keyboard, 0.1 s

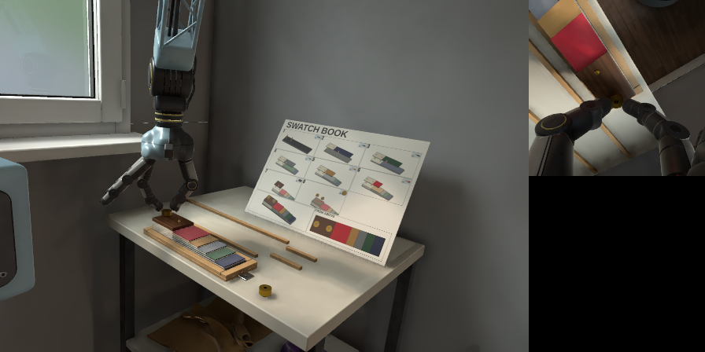R -203 279 809, -1 100 0, -98 -1 -21, 13, tips 0 -19 176, 30 124 157, 0 17 178, -30 125 157. Camera 1158, 2 24 97, 100 -9 0

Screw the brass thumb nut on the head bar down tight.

> s1 q11 x1
